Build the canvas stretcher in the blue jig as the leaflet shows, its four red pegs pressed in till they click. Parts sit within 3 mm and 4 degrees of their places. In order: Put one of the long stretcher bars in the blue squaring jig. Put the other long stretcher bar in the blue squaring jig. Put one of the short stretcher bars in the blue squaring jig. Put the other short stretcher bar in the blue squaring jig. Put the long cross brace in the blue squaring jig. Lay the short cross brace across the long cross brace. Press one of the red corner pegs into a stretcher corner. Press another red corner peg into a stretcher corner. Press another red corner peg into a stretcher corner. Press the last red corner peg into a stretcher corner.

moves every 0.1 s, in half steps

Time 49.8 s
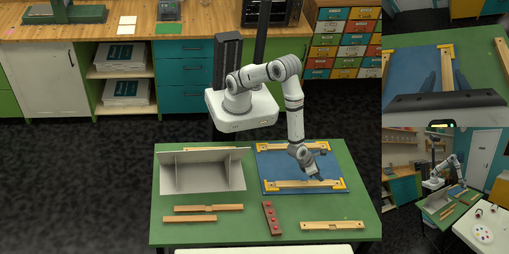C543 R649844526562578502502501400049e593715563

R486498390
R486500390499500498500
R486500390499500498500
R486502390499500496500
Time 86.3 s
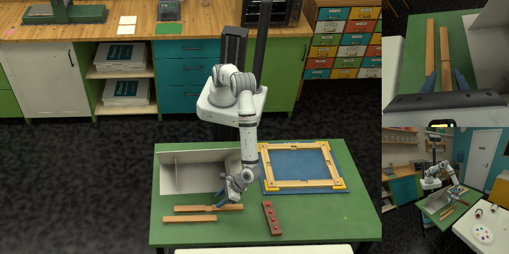C543 R525850496443582499497499600044e551731558

R500504500500502500500
hold
hold
hold
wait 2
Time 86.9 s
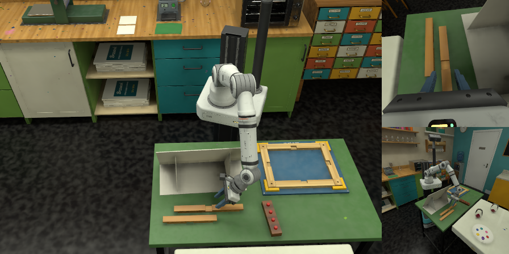C543 R525850496443582499498499600044e551732558

R501508502
R499518502
R499532502500498500500
R500540500
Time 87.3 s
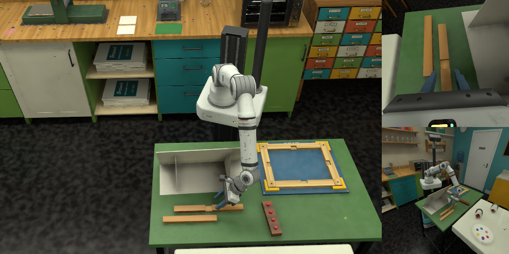C543 R525854496443582499497499600044e551734557

R500540500
R500534500
R500524500
R500518500
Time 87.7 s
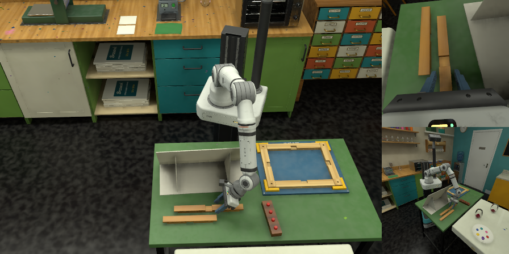C543 R525861496443582499497499600044e552739554

hold
hold
hold
R501500502500500500470
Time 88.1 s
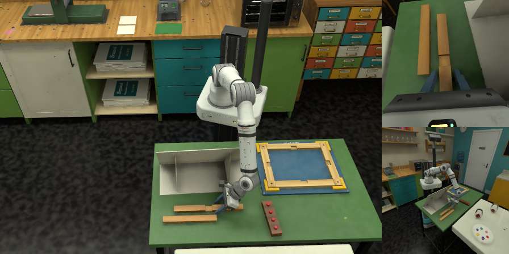C543 R525862496443582499497499600044e552740554

hold
R500500500
hold
hold
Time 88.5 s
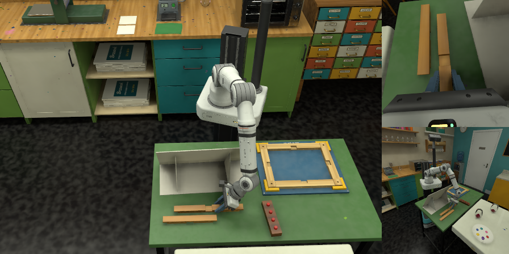C543 R525862496443582499497499600030e552740554

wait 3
R500486500
R500472500
R501450502500502500500
R502430501500506500500
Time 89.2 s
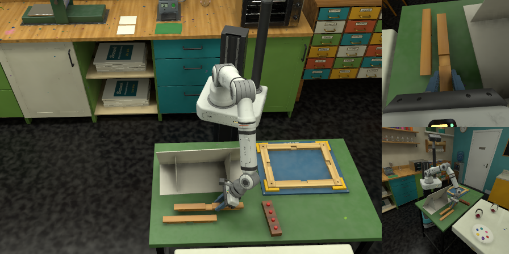C543 R525857496443582499497499600030e551736556

R506410500500510500500
R512394499500512500500
R516386500501512502500
R518384499501514502500
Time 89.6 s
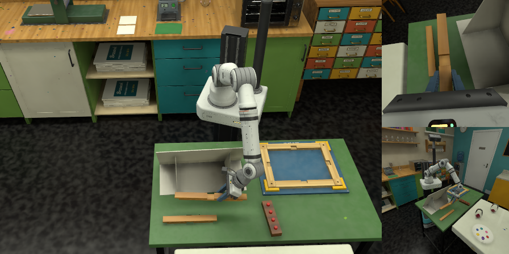C543 R527836496443582503505500600030e552724562

R521386500500516500500
R523386502500518500500
R528388505500520500500
R533388507500522500500
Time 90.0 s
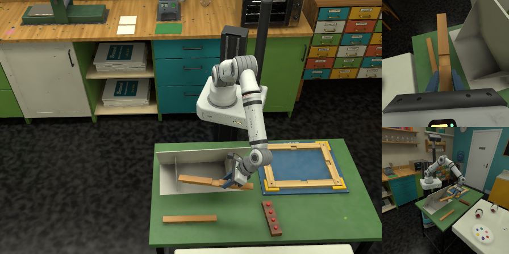C543 R532813496444582510518500598030e552716569

R539390512500524500500
R544394517500528500500
R552404523502534499500
R557414526502538499500
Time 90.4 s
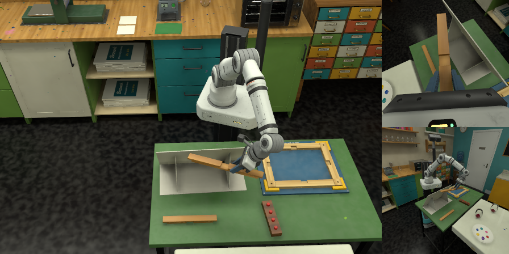C543 R541791499447582521537500593030e555711574

R558434530500540500500
R560452535500542500500
R558472538502542499500
R556486538502540499500
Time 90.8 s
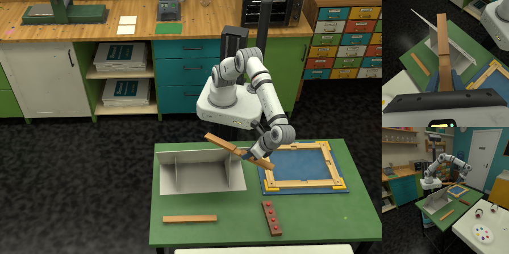C543 R552780505454583533559500581030e558711575

R556498538501540502500
R557506540501540502500
R555516541500540500500
R555522541501540498500
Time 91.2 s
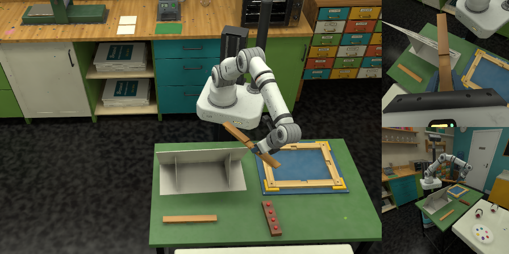C543 R565781514467582546582501558030e560711575

R553528541501540498500
R552532539500540500500
R552536539500540500500
R552538539500542500500
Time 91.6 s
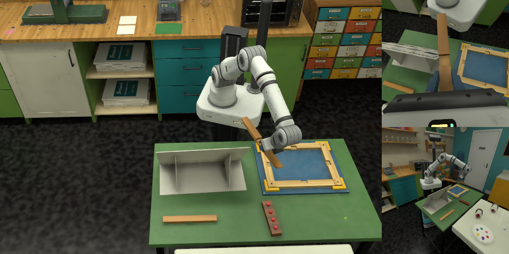C543 R576787523481582554595501532030e561710577

R550542538499542498500
R547544537499540498500
R547546537500540500500
R547548537500540500500
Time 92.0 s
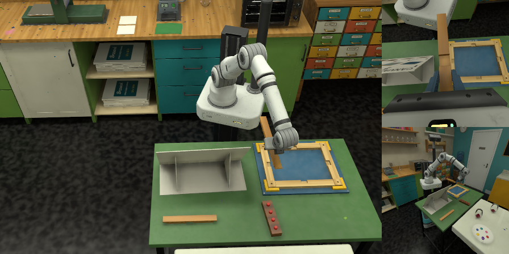C543 R586797531498583556600501503030e562709578

R547550537500540500500
R545550535499540498500
R544550533499540498500
R544550531499540498500
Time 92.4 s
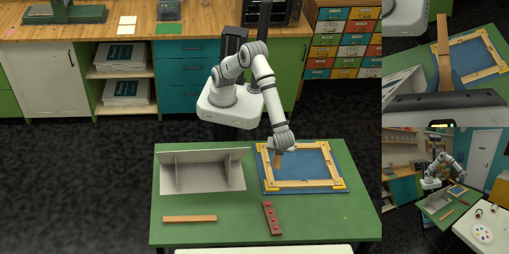C543 R596807538514583554597500474030e562707580

R541552530502540499500
R540552531502540499500
R539552529500540500500
R539550529500540500500
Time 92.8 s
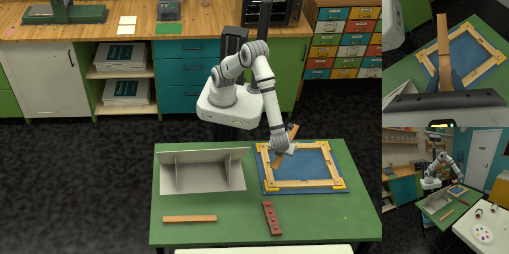C543 R604817544528582550587501451030e564707581

R537550527499540498500
R536552525499540498500
R534550524500540500500
R534550524500538500500
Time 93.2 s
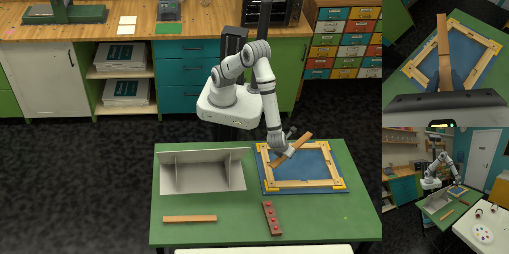C543 R612829550542582538566501425030e566707581

R531548523499538498500
R531548521499540498500
R528546519500540500500
R526546518500540500500
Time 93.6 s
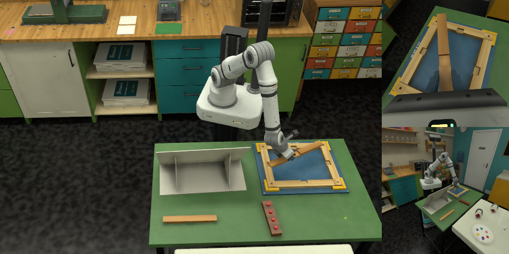C543 R619840554551582524543500410030e570709581

R523546516500540500500
R520544513500540500500
R518540512499538498500
R515534508499534498500
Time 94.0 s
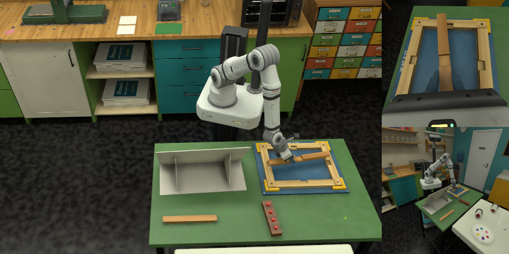C543 R623849557556582509515500401030e575712580

R509524504500524500500
R502516499500516500500
R500508500500508500500
hold
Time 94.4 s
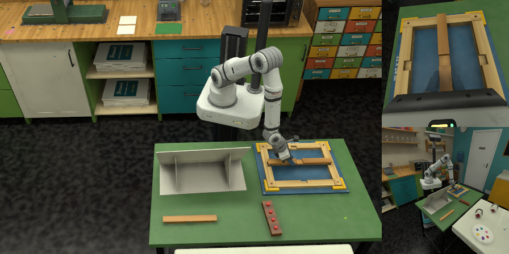C543 R624853558556583502502500400030e578715579

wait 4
R500498500
hold
hold
hold
R500500500
R500504500
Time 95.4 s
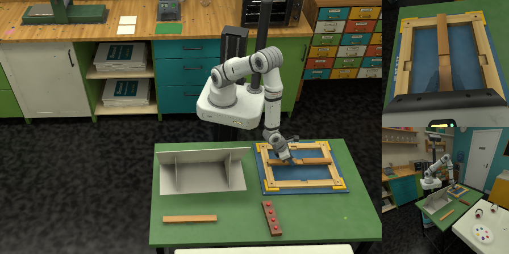C543 R624853558556583502502500400030e578714580

R500508500
R501510502
R501512502
R500512500
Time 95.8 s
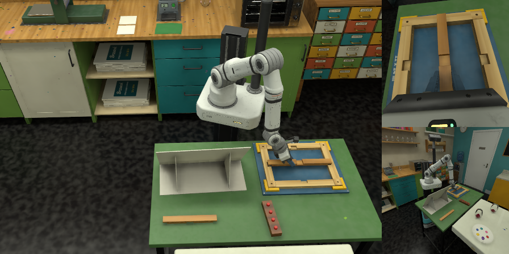C543 R624855558556583502502500400030e579716578

R500512500
R498510501
R498510501
R500512500
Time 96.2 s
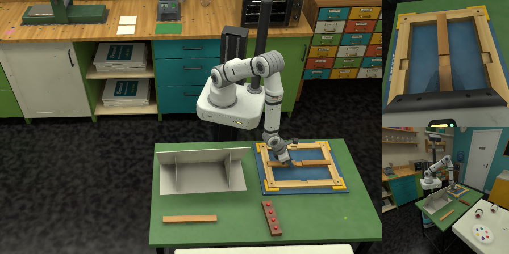C543 R624858558556583502502500400030e580718577

R500512500
R500508500
hold
hold
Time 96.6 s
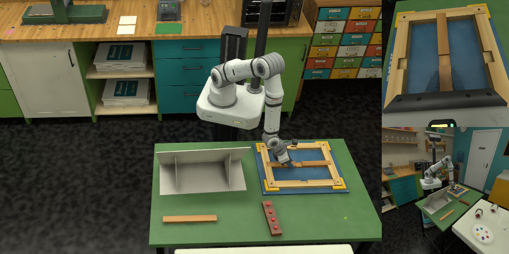C543 R624859558557582502502500400030e580720576

R500504500
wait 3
R500502500500500500513
R500500500
hold
hold
